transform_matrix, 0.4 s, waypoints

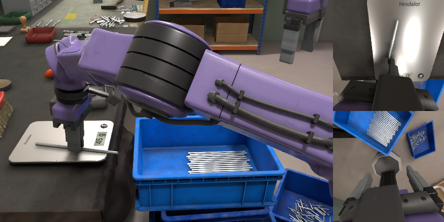R 349 -85 963, 0 0 -100, 0 -100 0, 94. L 642 337 775, 7 5 -100, 56 -83 0, 7. Camera 74 626 1216, 60 -62 -50, -72 -69 0
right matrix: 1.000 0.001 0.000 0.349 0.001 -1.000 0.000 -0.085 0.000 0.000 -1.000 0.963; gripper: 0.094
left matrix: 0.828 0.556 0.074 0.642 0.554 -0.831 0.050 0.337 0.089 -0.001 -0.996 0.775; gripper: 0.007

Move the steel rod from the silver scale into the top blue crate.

right matrix: 1.000 0.001 0.000 0.348 0.001 -1.000 0.000 -0.085 0.000 0.000 -1.000 0.963
left matrix: 0.837 0.542 0.073 0.637 0.540 -0.840 0.048 0.315 0.088 -0.001 -0.996 0.820; gripper: 0.000
